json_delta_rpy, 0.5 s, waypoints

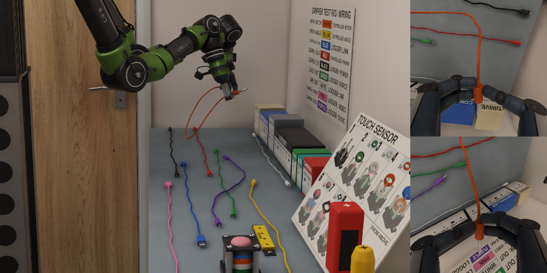R 569 119 203, 46 37 -81, 14 87 47, 7, tips 0 -12 126, 12 10 129, -12 13 130. L 585 379 183, 0 0 -100, -1 100 0, 7, tips 0 13 126, 12 -10 129, -12 -12 129. Base. Camera 207 -1748 527, 14 96 -23, 99 -14 1

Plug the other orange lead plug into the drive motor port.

{"right": {"position": {"x": 0.0, "y": -1.4, "z": 0.0}, "grip": 0.00, "thumb": {"thumb_x": 0.0, "thumb_y": 10.9, "thumb_z": -6.4}, "index": {"index_x": 0.0, "index_y": -9.4, "index_z": -5.3}, "middle": {"middle_x": 0.0, "middle_y": -11.4, "middle_z": -6.1}}, "left": {"position": {"x": 0.2, "y": -1.4, "z": 0.5}, "rotation": {"roll": 0.0, "pitch": 0.1, "yaw": 0.1}, "grip": 0.00, "thumb": {"thumb_x": 0.0, "thumb_y": -11.0, "thumb_z": -6.7}, "index": {"index_x": 0.0, "index_y": 9.4, "index_z": -4.7}, "middle": {"middle_x": 0.0, "middle_y": 10.8, "middle_z": -5.6}}, "base": {"forward": 0.0, "left": -0.2, "turn_left": 0.0}}
